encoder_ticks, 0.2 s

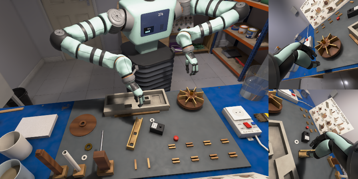R joints 52 87 -67 130 55 -58 83, 429 -279 133, 0 0 -100, 98 18 0, 16, tips 12 25 105, 17 54 106, 3 53 105. L joints 89 45 -99 139 70 -111 160, 366 81 145, 5 -2 -100, -100 -4 -5, 16, tips 13 -25 105, 18 -54 105, 4 -53 105. Torso joints 253. Base. Camera 887 -468 650, -71 27 -66, 41 91 -7
2636,3036,1291,3529,2672,1388,2989,16,12,25,105,17,54,106,3,53,105,3061,2562,923,3627,2847,784,3864,16,13,-25,105,18,-54,105,4,-53,105,253,0,0,2048

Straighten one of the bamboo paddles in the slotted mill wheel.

2636,3036,1291,3530,2672,1388,2989,17,12,25,105,17,53,106,3,54,105,3052,2569,924,3630,2828,791,3866,16,13,-24,104,18,-54,105,4,-53,105,253,0,0,2048
